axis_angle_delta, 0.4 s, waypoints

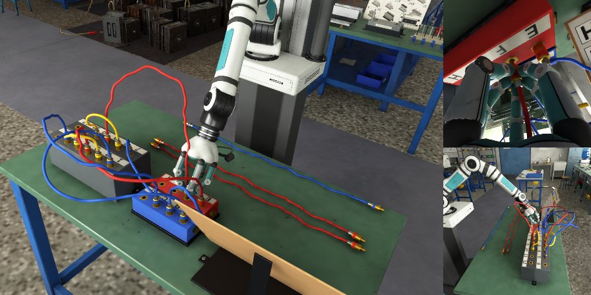R 760 179 98, 54 -1 -84, 84 10 53, 15, tips 0 -20 144, 15 -5 147, 9 10 145, -9 10 145, -14 -5 147. Base. Camera 1390 678 798, -70 -44 -57, -57 82 6

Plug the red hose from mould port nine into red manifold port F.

position: 0.0 0.0 -0.7; rotation: -0.63 0.00 0.78 0.1; gripper: 0.0; thumb: 0.0 0.6 -0.2; index: -1.7 0.5 -1.0; middle: -0.8 -1.0 -0.7; ring: 0.9 -1.0 -0.7; little: 1.7 0.6 -1.0
base: 0.0 0.0 0.0
